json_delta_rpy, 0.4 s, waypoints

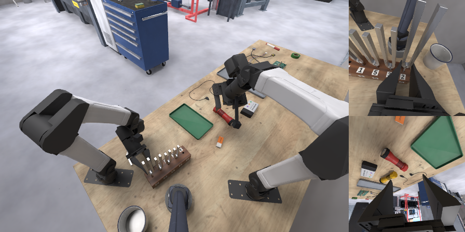R 357 -181 976, 47 7 -88, -21 98 -4, 75. L 72 115 926, -64 -62 -46, -70 72 1, 24. Camera -85 7 1459, 61 6 -79, 9 -100 0

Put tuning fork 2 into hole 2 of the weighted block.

{"right": {"position": {"x": 0.6, "y": 1.0, "z": 0.8}, "rotation": {"roll": 0.1, "pitch": -0.1, "yaw": -0.1}}, "left": {"position": {"x": -0.8, "y": -0.3, "z": -20.1}, "rotation": {"roll": 0.5, "pitch": 0.1, "yaw": -0.3}, "grip": 0.19}}
